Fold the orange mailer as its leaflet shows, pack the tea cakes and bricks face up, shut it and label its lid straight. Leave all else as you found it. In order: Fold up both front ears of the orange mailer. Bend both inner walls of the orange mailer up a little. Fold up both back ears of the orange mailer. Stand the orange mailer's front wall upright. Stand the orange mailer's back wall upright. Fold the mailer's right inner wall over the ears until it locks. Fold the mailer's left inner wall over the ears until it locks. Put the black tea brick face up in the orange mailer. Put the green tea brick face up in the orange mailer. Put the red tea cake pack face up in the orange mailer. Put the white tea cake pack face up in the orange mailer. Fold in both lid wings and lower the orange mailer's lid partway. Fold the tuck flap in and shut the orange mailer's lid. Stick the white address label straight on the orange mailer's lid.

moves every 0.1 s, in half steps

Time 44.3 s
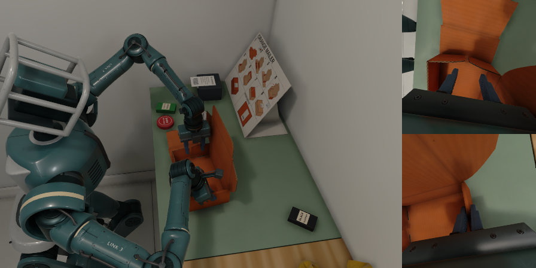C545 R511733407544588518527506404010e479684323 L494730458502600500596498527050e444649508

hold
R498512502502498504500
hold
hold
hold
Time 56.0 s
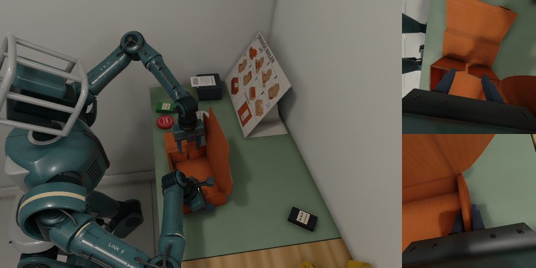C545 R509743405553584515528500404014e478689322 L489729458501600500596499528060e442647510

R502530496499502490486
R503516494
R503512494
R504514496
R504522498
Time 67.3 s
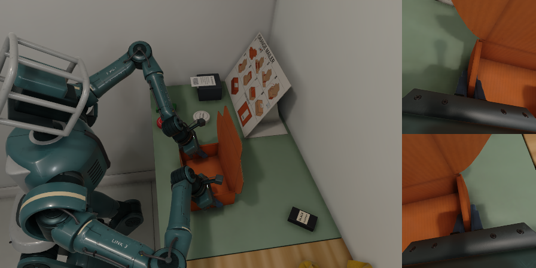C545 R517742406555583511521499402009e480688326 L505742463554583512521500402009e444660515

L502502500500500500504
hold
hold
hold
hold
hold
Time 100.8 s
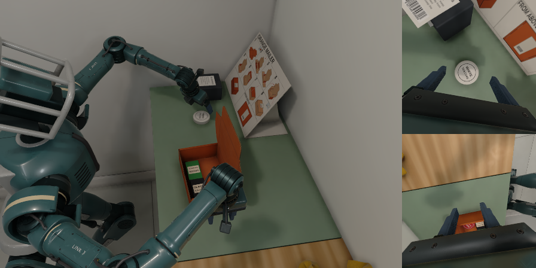C545 R514703368498599510402500480050e462663312 L501726519528591531574500433101e417663531

hold
hold
hold
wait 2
L500498498
hold
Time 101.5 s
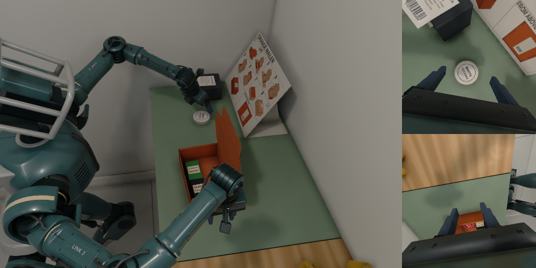C545 R514703368498599510402500480050e462663312 L501726519529591531574500432101e418663531

hold
hold
L500534502
L500566504e506520501
L501578506e512524499
L502566502e510522499
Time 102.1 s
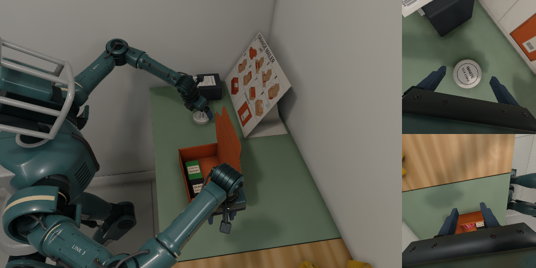C545 R514703368498599510402500480050e462663312 L501736520528591531574500432101e419667531

L500548500e508518499
L500532500500500500469
L500514502
L500506500
L500500500
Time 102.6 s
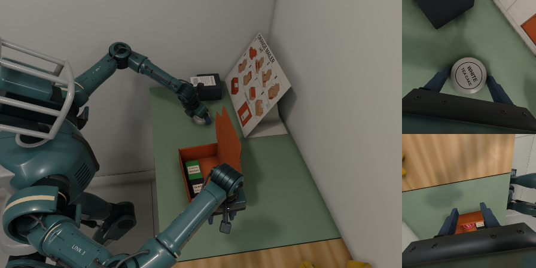C545 R514703368498599510402500480050e462663312 L501744520529591531574500432081e421670531

L500498500
hold
hold
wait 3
L500498502
hold
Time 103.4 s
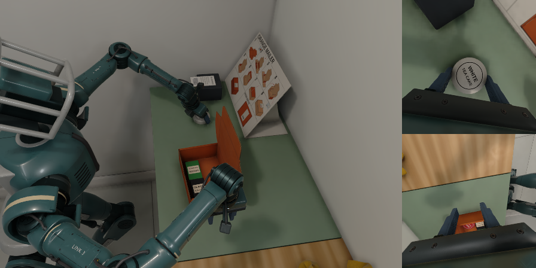C545 R514703368498599510402500480050e462663312 L501744520528591531574500432073e420670531

hold
hold
L498456498
L497416492
L491404471500506500500e484460500
L484420448500512500500e489462495
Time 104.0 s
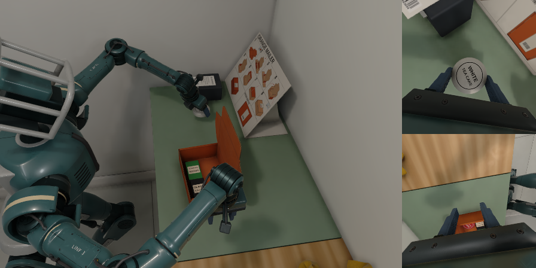C545 R514703368498599510402500480050e462663312 L501732519529591531573500432073e418664531

L479440426500516500500e495468493
L478456412500518500500e505476489
L479466402500520502500e512476484
L482474399500522502500e520474478
L494478396500524500500
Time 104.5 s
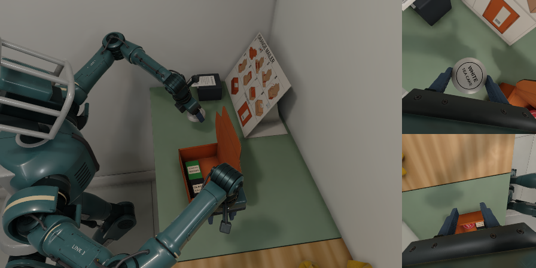C545 R514703368498599510402500480050e462663312 L495718494534591526560500420073e420657528

L508484396500526500500
L518488395498526500500
L524492397498526500500e550488448
L526492396500526500500e550486442
L526492396500526500500e547490440
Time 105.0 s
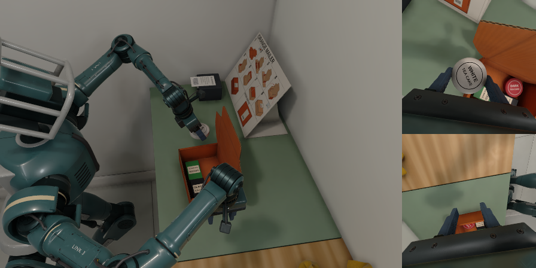C545 R514703368498599510402500480050e462663312 L500715466539591517539500408073e432653515

L526500398500524500500e547498438
L529512404498524500500e545506438
L530546432498518498500
L528576465500510498500
L525592491
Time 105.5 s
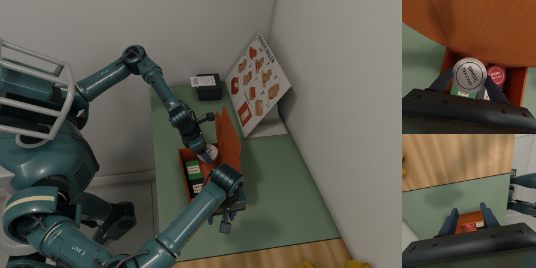C545 R514703368498599510402500480050e462663312 L507723446541591510522500403073e443658501

L520584502
L513574505e513536494
L506560501e509526495
L502542502e507518495
L500528502
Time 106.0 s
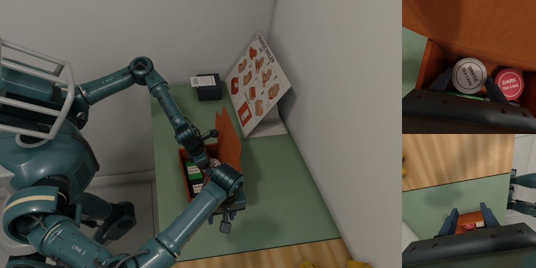C545 R514703368498599510402500480050e462663312 L510741446541591510522500402073e447667499

L500512500
L500504500
hold
hold
L500498500500500500510
L500498500500500500506
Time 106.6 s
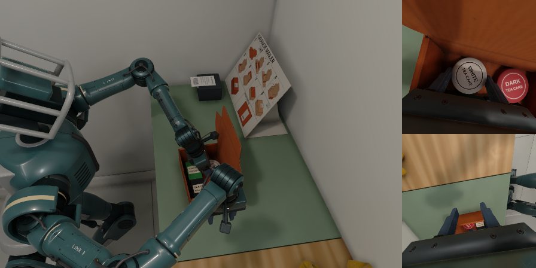C545 R514703368498599510402500480050e462663312 L510743446541591509522500402073e447668499

hold
hold
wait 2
R500470534 L488458497
R502440570500498500500 L477414497
R513430591 L473392495500502500500e475440513
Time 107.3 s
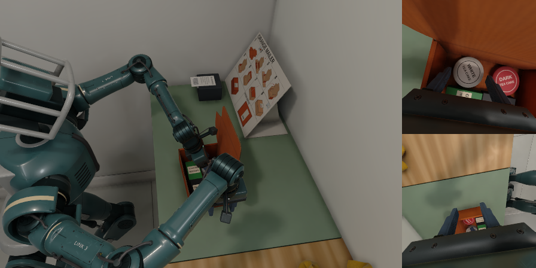C545 R514697375498599510402500479050e464660317 L508734446542590509522500402079e445663501

R530446587 L475400497500504502500e475446511
R556468580 L478412505502516504500e472456519
R571488574500498500500 L480428516503526506500
R566520563 L484446522505534507500
R552546548 L489460523505536507500
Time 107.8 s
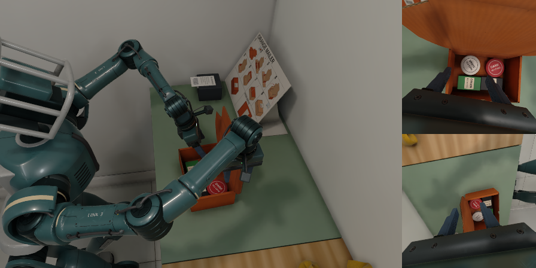C545 R527690396497599510402499478050e472656345 L502712448540592504505502400079e438653507

R529566527 L491470523505536507500
R512570515 L491472523505536507500
R502546504 L493474523505536507500
R500518500 L493472523505538507500
L491474525505538507500e482498518
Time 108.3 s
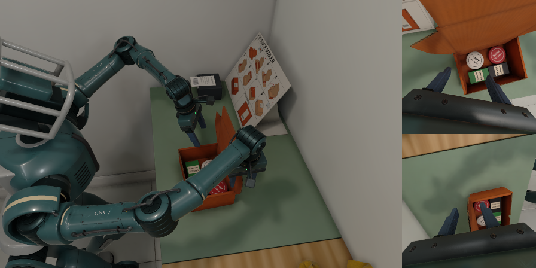C545 R531703400498599510402500478050e474662349 L500705454533594496472506404079e433654514

L489474525505536507500
L491474525505536507500
L491474523505536507500
L491474525505536507500
L489474525505536507500
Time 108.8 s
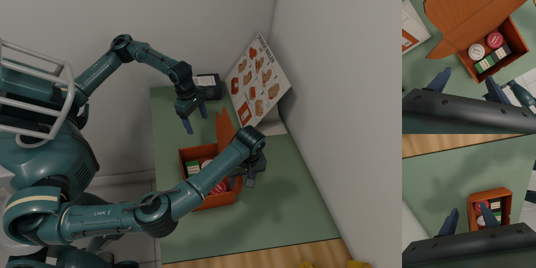C545 R531703400498599510402500478050e474662349 L497698461524596490441507419079e430654517

L491474525505536507500
L493474527505536507500
L499476526505536507500e500492496
L505478526505538507471
L519480524507538507500
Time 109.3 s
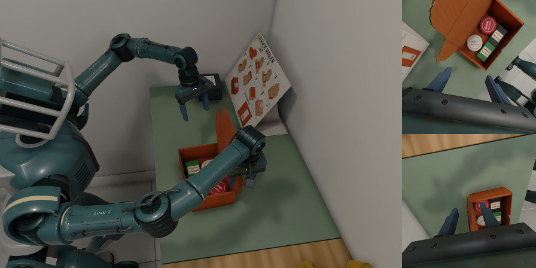C545 R531703400498599510402500478050e474662349 L497691468514598488418505444074e429653517

L537484522507536507500
L557492520505536507500
L569500518505534505500
L564522515504530504500
L549546508504522504500
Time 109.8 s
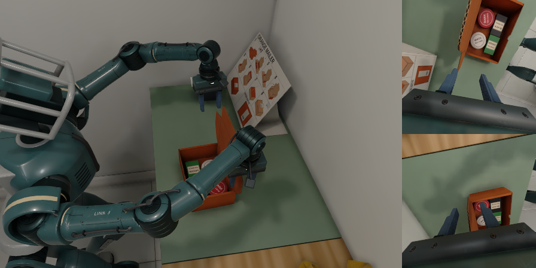C545 R531703400498599510402500478050e474662349 L510690473504599489404501472050e440655505

L529564503502512502500e522526483
L512568499e507524507
L502544498
L502516500
hold
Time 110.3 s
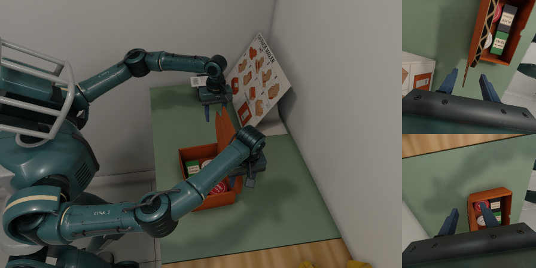C545 R531703400498599510402500478050e474662348 L514703473502599490403500477050e443660504

hold
R500500500500502500460 L500500500500502500460
R500500500500502500460 L502500500500502500460
R500500500500500500460 L502500500500502500460
R502500500500500500460 L502500500500500500460
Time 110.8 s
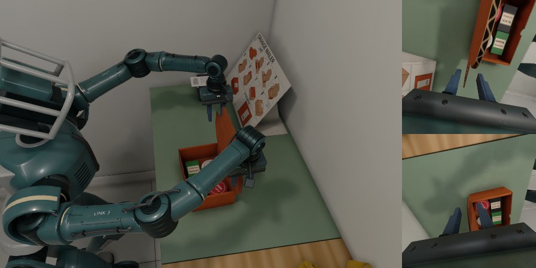C545 R531703400498599510402500479032e474662348 L515703473502599490402500479032e443660503

hold
R500500500
hold
hold
hold
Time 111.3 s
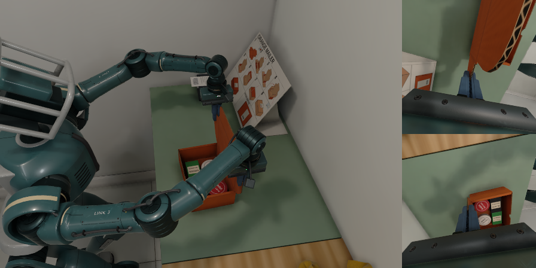C545 R531703400498599510402500479002e474662349 L515703473503599490402500478002e443660503

hold
R494500499500514498500 L492500497500484500500
R486500500502530498500 L485500496500470498500
R484500498502538498500 L483500494500464498500
R484500500502538498500 L485500492500462498500
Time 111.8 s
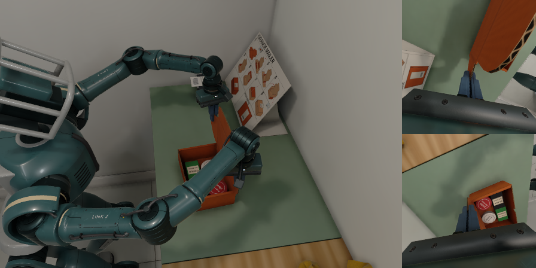C545 R529703399501599511400501500002e474661344 L512703472506599491409502458002e441660507

R484500500502538498500 L485500492500462498500
R484500502502538498500 L485500490500462498500e489488511
R484500504502538498500 L487500489498460498500e489486509
R484500504502538498500 L487500489498462498500
R483500506504540496500 L486502487500462496500
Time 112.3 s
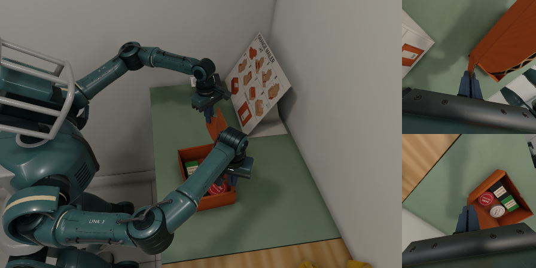C545 R524703400507599511406503534002e472660338 L508703470512599494429504430002e438658511

R483500506504538496500 L486502487500462496500
R483500506504538496500e492484487 L486502485498462496500
R483500508504538496500 L488502485498462496500
R485500508504538496500 L488502485498464496500
R485500510504538496500 L488502485498464496500
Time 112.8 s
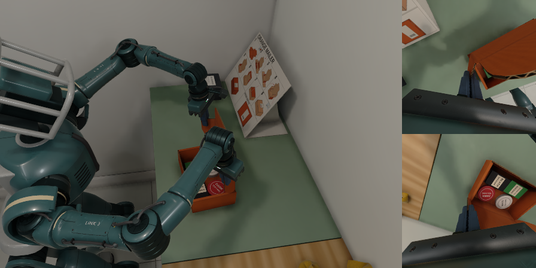C545 R520704402515598510424505564002e470657334 L505703467518598498458506410002e435656513

R487500510504538496500 L490504483498464496500e494486499
R487502510505536495500 L492504483497462494500
R487502512505536495500 L492504483495464495500
R487500514505538495500 L494504483495464495500
R487500514505536495500 L494504483495464495500
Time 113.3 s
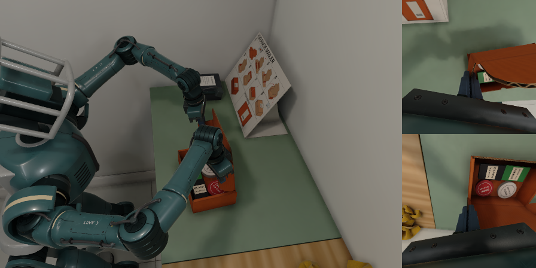C545 R516705404522597508451504587002e470655333 L503704463524597502492504400002e434653512

R489502513505536495500 L494504483495464493500
R489502513507536493500 L494506481495464493500
R487504514507536493500 L494506481495464491500e499486490
R487504514509534491500 L494508481495466489500
R487504512509532489500 L492508483494470487500
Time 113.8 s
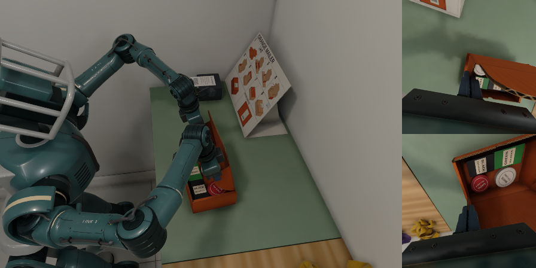C545 R513706407531595507481499598002e469654334 L501705459531595508525500403002e434650510

R491502509505520491500 L495506489497482490500
hold
R500500502
hold
R500500502500498498500 L500504496500500498500
R492508499502498486500e492492485 L493510493503496488500
